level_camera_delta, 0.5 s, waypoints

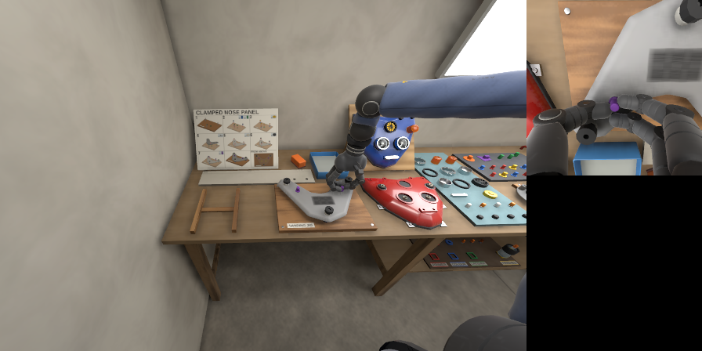R 321 536 566, -1 100 -1, -100 -1 5, 1, tips 0 -14 157, 15 14 159, -15 4 157. Base. Camera 599, 0 64 77, 100 0 0

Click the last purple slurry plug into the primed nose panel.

R500498499500500500499t500504499i500493499m500501501 B500500500
